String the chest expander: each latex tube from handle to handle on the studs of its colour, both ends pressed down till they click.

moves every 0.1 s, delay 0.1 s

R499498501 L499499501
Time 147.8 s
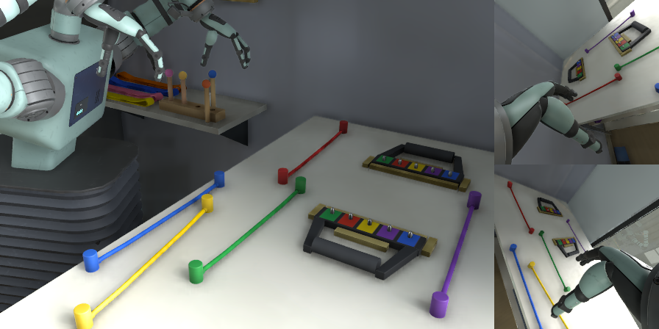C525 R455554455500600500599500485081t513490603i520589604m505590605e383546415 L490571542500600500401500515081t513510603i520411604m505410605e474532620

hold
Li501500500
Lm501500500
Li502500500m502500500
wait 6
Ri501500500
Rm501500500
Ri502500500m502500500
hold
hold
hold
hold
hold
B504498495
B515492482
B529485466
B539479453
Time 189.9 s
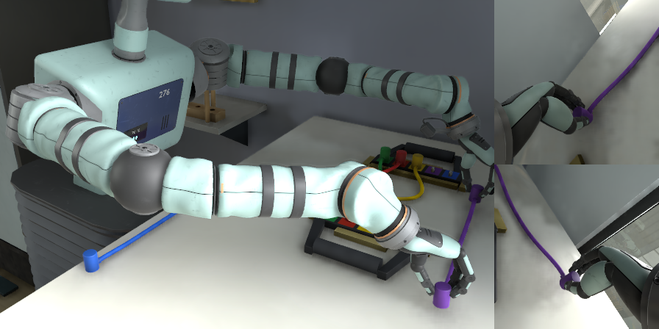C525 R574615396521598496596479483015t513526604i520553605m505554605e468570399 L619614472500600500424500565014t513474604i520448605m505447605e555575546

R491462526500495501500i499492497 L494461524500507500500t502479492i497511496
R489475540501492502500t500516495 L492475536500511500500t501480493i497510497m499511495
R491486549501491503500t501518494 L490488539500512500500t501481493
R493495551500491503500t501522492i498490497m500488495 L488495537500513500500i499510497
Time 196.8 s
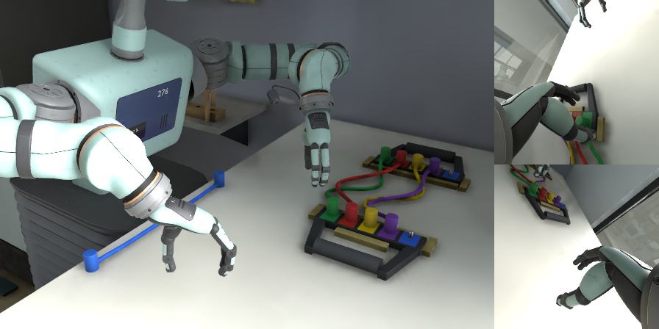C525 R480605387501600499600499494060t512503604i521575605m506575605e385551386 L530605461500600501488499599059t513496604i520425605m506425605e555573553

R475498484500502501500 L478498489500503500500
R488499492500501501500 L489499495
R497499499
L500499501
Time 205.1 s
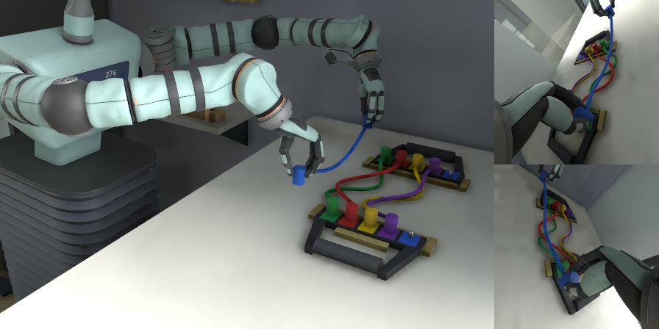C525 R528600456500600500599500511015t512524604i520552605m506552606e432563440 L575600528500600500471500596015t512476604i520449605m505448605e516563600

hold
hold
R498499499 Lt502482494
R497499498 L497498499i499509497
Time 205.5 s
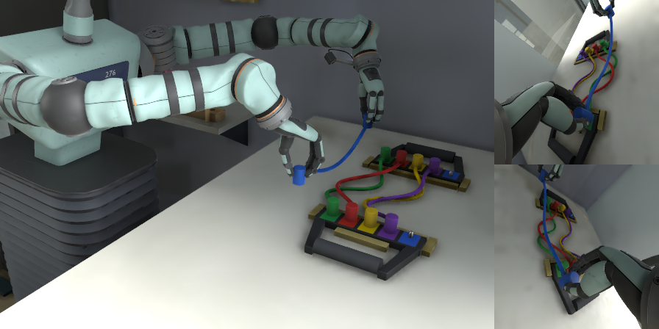C525 R528600456500600500599500511015t512524604i520552605m506552606e432563440 L575600528500600500471500596015t512476604i520449605m505448605e516563600

hold
Lt502481494m499510496
Li498509497
hold
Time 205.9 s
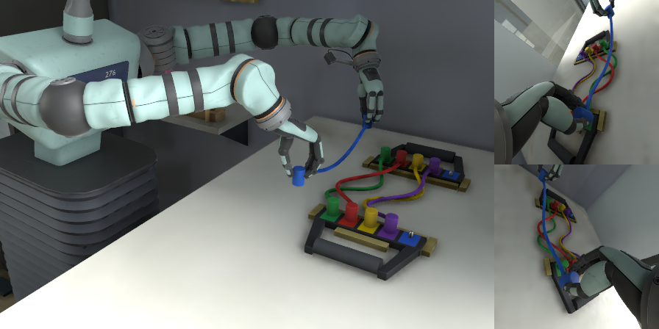C525 R528601456500600500599500511015t512524604i520552605m506552606e432563440 L575600528500600500471500596015t512476604i521449605m505448605e516563600

B503500500
B510501500
B521503500
Lt502483494 B532505500
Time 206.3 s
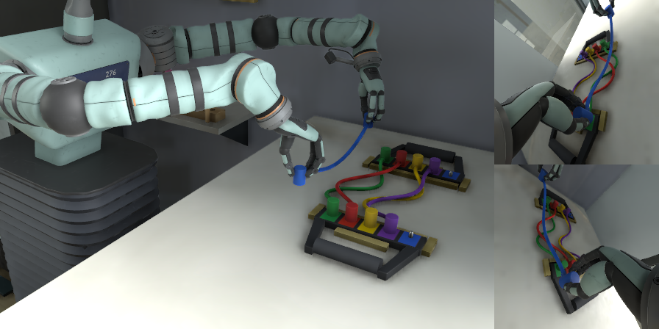C525 R531600454500600500599500511015t512524604i520552605m506552606e436563438 L578599526500600499471501596015t512476604i520449605m504448605e520563597

Rt502518494m499490495 B541506499
B547506499
B551507500
Lt502481494 B551507500
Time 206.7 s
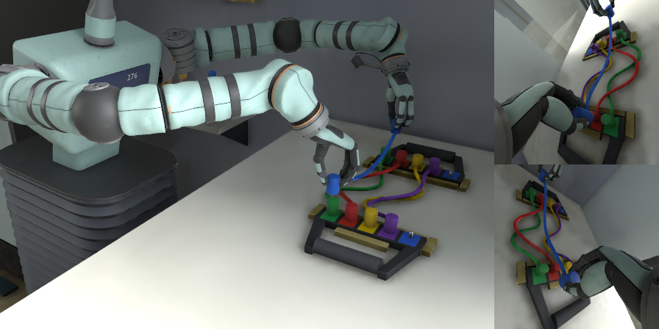C525 R548601446500600500599500511015t513524604i520552605m506551605e455563429 L595601518500600500472500596015t512476604i520449605m504448605e539563588

Rt502519493m499489495 B550507499
B546506499
B539505500
Rt501520493 B530504500
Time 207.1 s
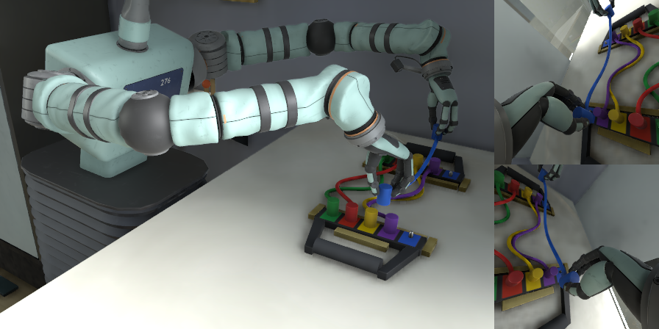C525 R569601435499600500599501511015t513524604i520552605m506551605e472563419 L617601507500600500472500596015t512476604i520449605m504448605e557563579

Rt501521493i499490497 B520503500
Rm499488495 B510501500
R495496502 Lt502482494
Rt502520493
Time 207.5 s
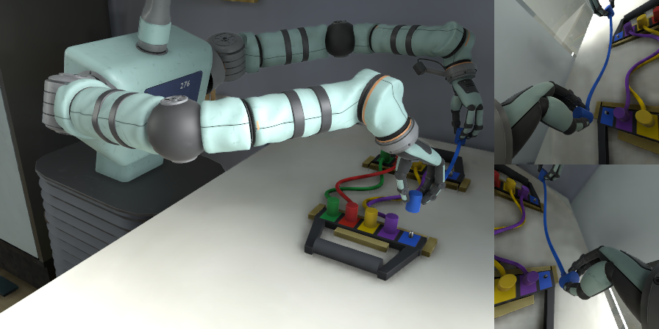C525 R574601433500600500599500511015t513524604i521551605m506551606e477562416 L621601505500600500472500596015t512476604i520449605m504448605e562563577

Rt501519494i498491497m499489495
Rt501518494m499490495
Ri498492497
Rt501517495
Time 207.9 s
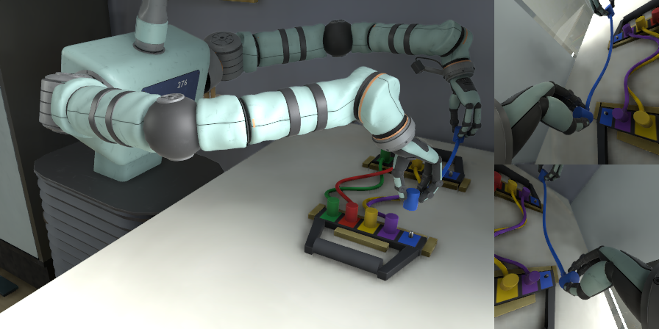C525 R573601433500600500599500511015t513524604i521551605m505551605e477563417 L621601505500600500472500596015t512476604i520449605m504448605e562563576

Rm500491496
hold
Rt502518494
hold
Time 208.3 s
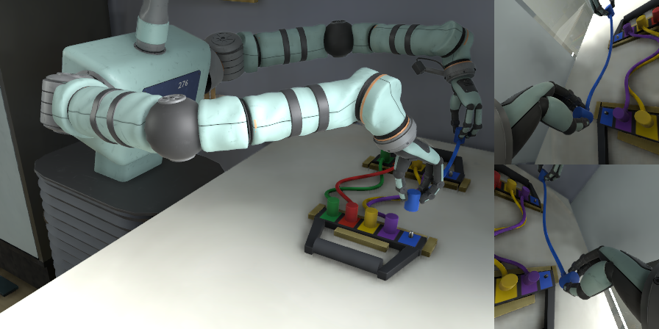C525 R573600433500600500599500511015t513523604i520551605m505551605e477563417 L621600505500600500472500596015t512476604i520449605m504448605e562563577

L498499499
R502507506t501520494i498491497m500490496 L495506495
R506517513 L491516489
R507522514 L490522488
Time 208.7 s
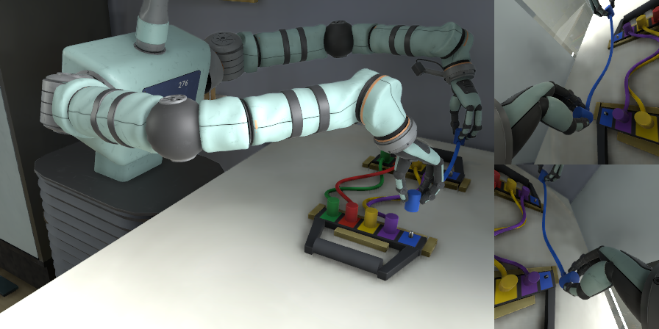C525 R574603435500600500599500511015t513524604i520551605m505551606e479565419 L620603503500600500472500596015t512476604i520449605m504448605e562565576

R506523512t501518494m500490495 L491524490
R503521507 L493520493
R500517502t502516495i498492497m500491496 L496516497
R498512500m499491496 L498512500
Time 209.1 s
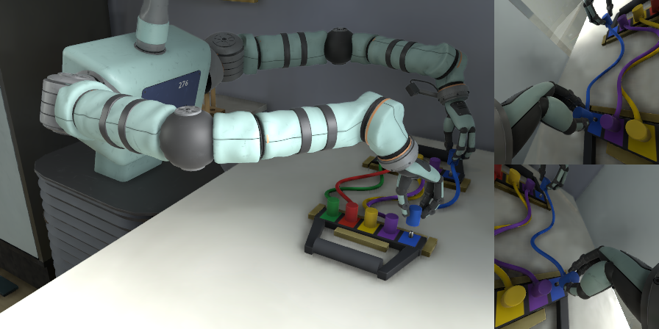C525 R577614439500600500599500511015t512523604i520551605m506551606e482570421 L617614499500600500472500596015t512476604i520449605m504448605e562569576

R497510500 L498510500
R498512500 L498511500
R498514500 L499514500
R498513500t502519494i499491497m500490496 L499513501
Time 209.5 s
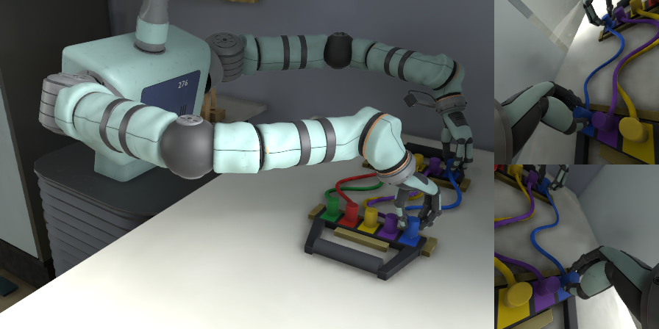C525 R577619439500600500599500511015t512524604i520552605m505551605e482573421 L617619499500600499472501596015t512476604i520449605m504448605e563572576

Rt502520493i498490496m500489495 L499508500t501482494i498510496m501509496
R499500499t502522492i498489496m500488495 L499500500t501481494i498511496m501510496
R499493500 L499492500t502480493m500511495
R499491500t502523492i498488496 L499491500t502479493
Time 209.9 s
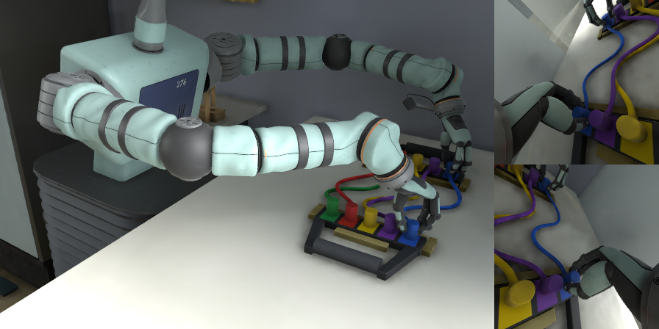C525 R577619439500600500599500511015t513524604i520552605m505551605e482573421 L617619499500600500471500596015t512476604i521449605m506448605e563572576

Ri498489496 L498491500t501479493i497511496
Rt501522493i498490497m499490495 Lt501480493m500510496
Rt501519493i498492497m499491495
Rt501518494m499491496
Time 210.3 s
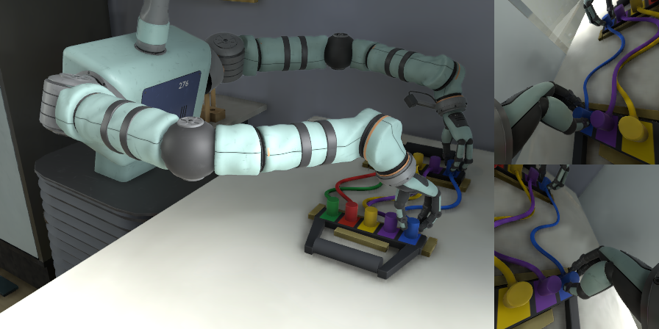C525 R577618439500600500599500511015t513523605i520551605m505551605e481572421 L617618499500600500472500596015t512476604i520449605m505448605e562571576

Rt501516495i498493497m500492496 L498498500t501481493i498510496m500509496
Rt501512497i499495499m500495498 L498499500t501487496i499507498m500506498
R498500499t500504500i500499500m500499500 L498501500t500496499i500502499m500502499
R498502499t500499500i500501500m500501500 L498502500t500501500i500499500m500499500
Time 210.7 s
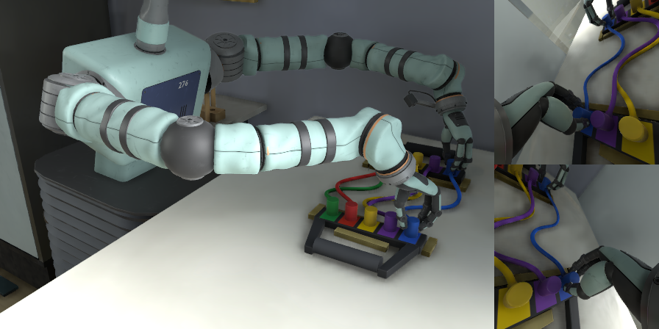C525 R577618439500600500599500511017t512522605i520552605m505551606e481572421 L617618499500600500472500596016t512477604i520449605m506448605e562571576

Ri500501500m500501500 L498501500t500501500i500499500m500499500
R498497501t500499499i500502499m500502499 L498497500t500502500i500498500m500498500
R497487501t500498500i500502500m500502500 L498486500t500502500i500498500m500498500
R497475500t500495500i500506500m500508500 L498475500t500505500i500493500m500493500e500488495
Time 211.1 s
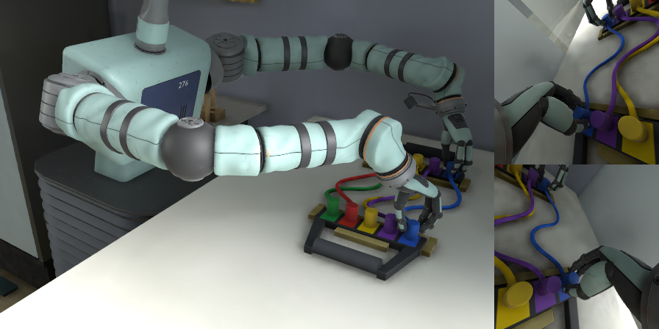C525 R577618439500600500599500511020t512520604i520553605m505553605e481572421 L617618499500600500472500596020t512479604i520447605m506445605e562571576

R498465500t500490500i500512501m500513500 L498465500t500510500i500488500m500489500
R497458501t500487500i500516500m500516500 L497458501t500514500i500484500m500485500
R495456503i500513500m500512500e501477504 L495456502t500510500i500488500
R490459506 L490458505
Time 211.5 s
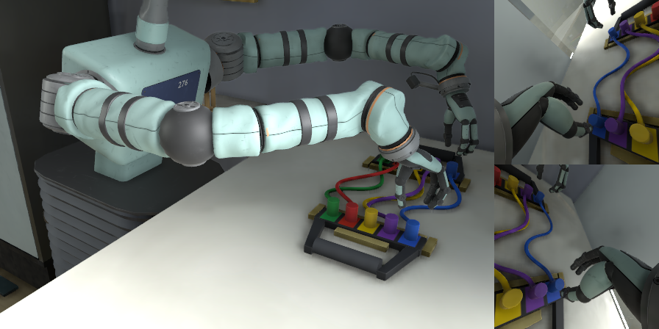C525 R577602439500600500599500511045t512510605i520567606m505568606e481562421 L617602500500600499472501596045t512490605i520432606m506432606e562562576

R480470512 L480470512
R472482517 L472482517i500499500
R473491516 L473491516
R479497512 L479497512
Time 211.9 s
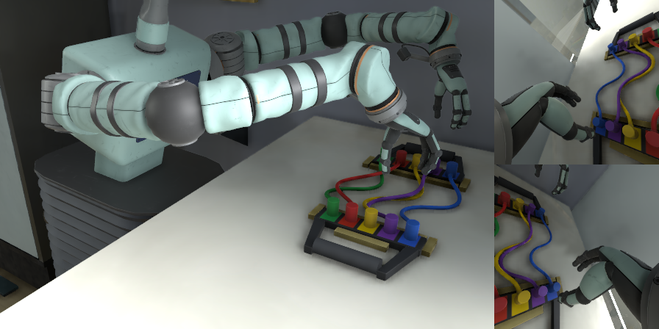C525 R567591446500600499599500511053t512506605i520572605m505572606e475556416 L607591506501600499471501596052t512493604i520428605m506428605e558557587

R489500505 L489500506
R496500501t500501500
hold
hold
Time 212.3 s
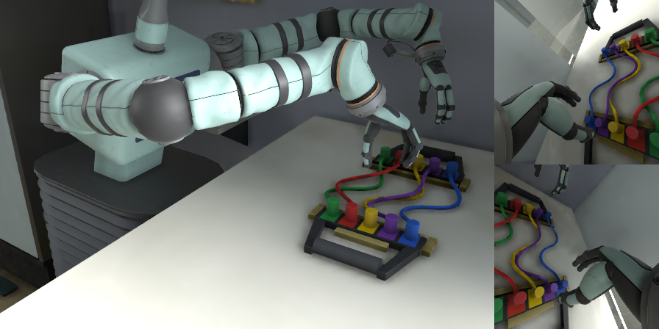C525 R565591447500600500599500511053t512506605i520572605m505572606e474556415 L605592508500600500472500596052t512493604i520428605m506428605e558557590

hold
hold
R499498500 L498497500
R499498500
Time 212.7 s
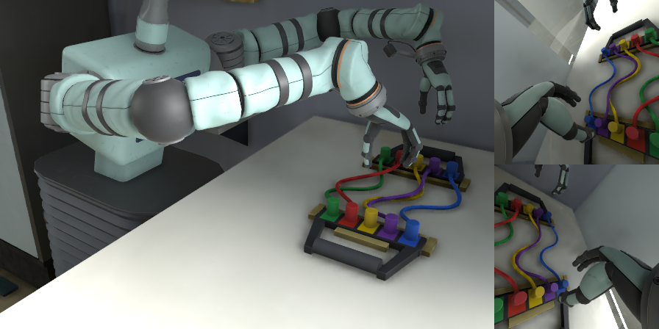C525 R565591447500600500599500511053t512507605i520572605m505572606e474555415 L605591508500600500472500596053t512493604i520428605m506428605e557557590

hold
hold
hold
hold
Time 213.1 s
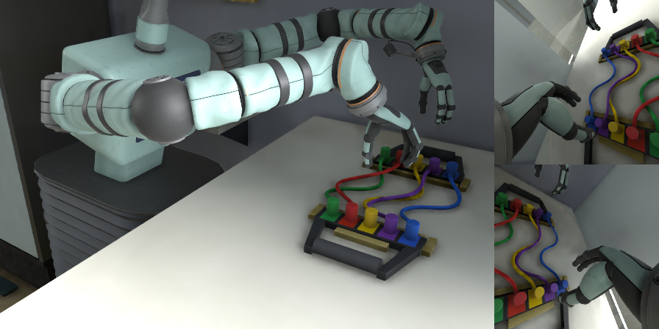C525 R565591447500600500599500511053t512507605i520572605m505572606e474555415 L605591508500600500472500596053t512493604i520428605m506428605e557557590

hold
hold
hold
hold
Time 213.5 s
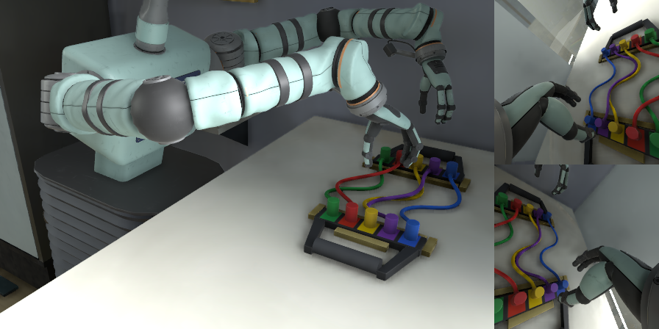C525 R565591447500600500599500511053t512507605i520572605m505572606e474555415 L605591508500600500472500596053t512493604i520428605m506428605e557557590

done
